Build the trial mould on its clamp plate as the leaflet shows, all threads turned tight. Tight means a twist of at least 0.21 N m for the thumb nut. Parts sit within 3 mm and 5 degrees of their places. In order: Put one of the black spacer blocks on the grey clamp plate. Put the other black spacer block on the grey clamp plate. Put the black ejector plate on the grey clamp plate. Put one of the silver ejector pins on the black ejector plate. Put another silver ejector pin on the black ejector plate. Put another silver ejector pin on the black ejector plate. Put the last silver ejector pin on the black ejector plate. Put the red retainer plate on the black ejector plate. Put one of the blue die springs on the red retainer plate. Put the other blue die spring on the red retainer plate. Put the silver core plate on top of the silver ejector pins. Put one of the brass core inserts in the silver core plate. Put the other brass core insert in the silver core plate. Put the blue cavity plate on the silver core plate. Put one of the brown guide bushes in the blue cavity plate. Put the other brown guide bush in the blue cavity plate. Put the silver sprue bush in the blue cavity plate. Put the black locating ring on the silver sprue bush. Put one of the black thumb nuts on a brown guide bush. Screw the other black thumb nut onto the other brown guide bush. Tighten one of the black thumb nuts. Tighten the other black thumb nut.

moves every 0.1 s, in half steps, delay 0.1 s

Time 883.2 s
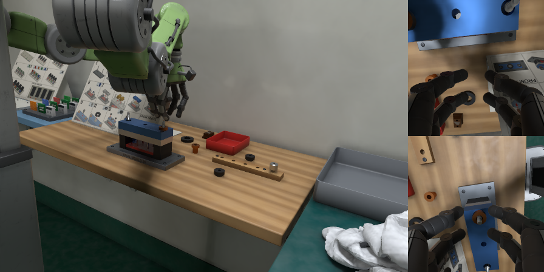C519 R478558471499600501438500421032t518476646i518525647m482524647r482476646e471518397 L469564504499600500422499562022t518519647i518481647m482482647r482519647e411513455

R551502489498498499500 L557520479
R575510485498496499500 L576528471
R592516483500494500500e507498501 L587532467e555504508
R603520482500494500500 L589540468
R602520481500494500500 L582544470
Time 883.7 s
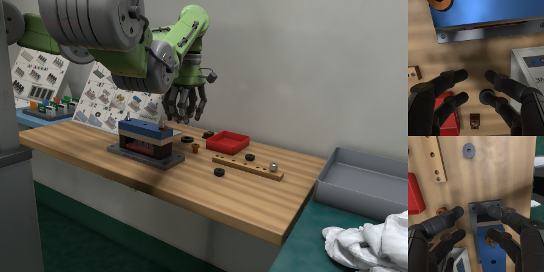C519 R494560468499600501441500419031t518476646i518524647m482523647r482476646e474517396 L485570498499600500422499562022t518519647i518481647m482482647r482519647e421513456

R603520482500494497500 L557544479
R600522482 L531542486
R600520482500496497500 L511526493
R600520482500494497500
R600520482500494497500 L497500500
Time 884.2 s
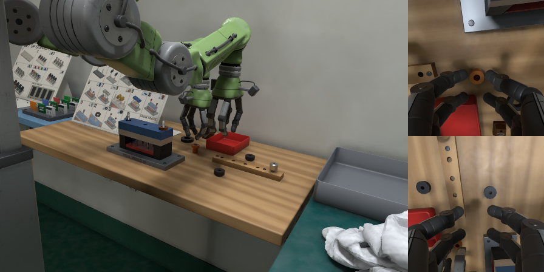C519 R521566464499600500445499417031t518476646i518524647m482523647r482476646e481517400 L499580493499600500422499562022t518519647i518481647m482482647r482519647e431514457

R600522482500494497500
R598526482
R591532485501496498500 L498498499
R565538488
R538538494
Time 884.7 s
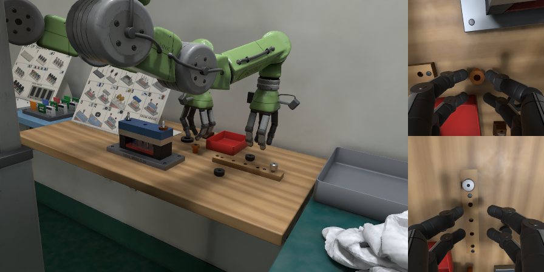C519 R547573459499600500448499414031t518476646i518524647m482523647r482476646e493517405 L499580494500600500422500562022t518519647i518481647m482482647r482519647e431514457

R512524497
hold
R497498500
hold
hold
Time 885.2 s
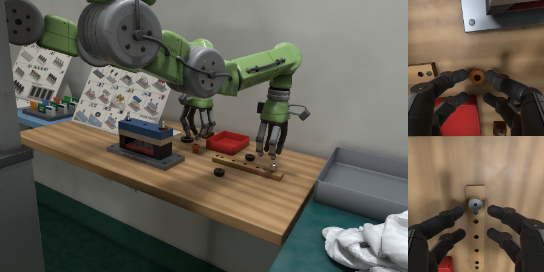C519 R552578458499600500449500414031t518476646i518524647m482523647r482476646e496519406 L499580494500600500422500562022t518519647i518481647m482482647r482519647e431514457

hold
L497498500
R496496502 L496498502
hold
hold
hold
